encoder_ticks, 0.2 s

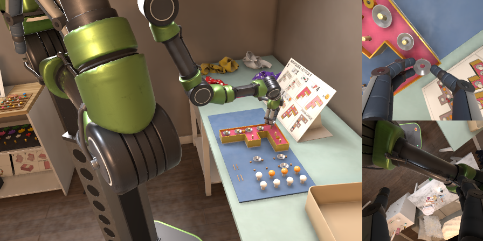R joints 29 79 128 20 115 -14, 234 -342 1600, 0 0 -100, 100 0 0, 126, tips 0 -75 146, 12 74 147, -12 74 147. L joints 44 13 73 -25 -55 -138, 425 607 888, -1 -2 -100, 22 98 -2, 28, tips 0 23 145, 12 -22 146, -12 -21 146. Torso joints 791. Base. Camera 624 -626 1736, -42 71 -56, 89 45 -9
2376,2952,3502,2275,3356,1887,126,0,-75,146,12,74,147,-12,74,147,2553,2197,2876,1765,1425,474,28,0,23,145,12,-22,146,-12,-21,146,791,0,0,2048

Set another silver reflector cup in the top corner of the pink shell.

2376,2952,3503,2276,3356,1888,126,0,-75,146,12,74,147,-12,74,147,2556,2198,2874,1769,1433,465,13,0,14,142,12,-13,144,-12,-14,144,791,0,0,2048
